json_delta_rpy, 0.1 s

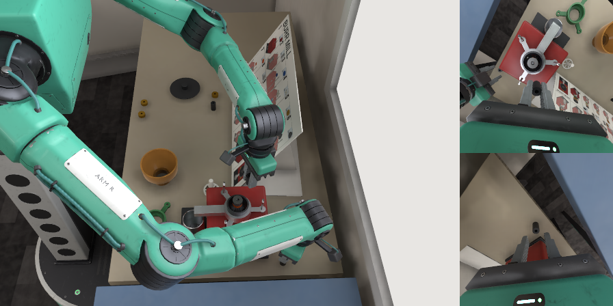R 627 -317 813, -16 8 -98, -48 -88 1, 34. L 532 -188 969, -11 -5 -99, -41 91 0, 16. Base. Camera 457 -802 1887, 2 61 -79, 100 -3 0

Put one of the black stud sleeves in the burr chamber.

{"right": {"position": {"x": 0.4, "y": -0.3, "z": 0.1}}, "left": {"position": {"x": 9.5, "y": -10.3, "z": -3.9}, "rotation": {"roll": -0.1, "pitch": 0.1, "yaw": 2.3}, "grip": 0.07}}
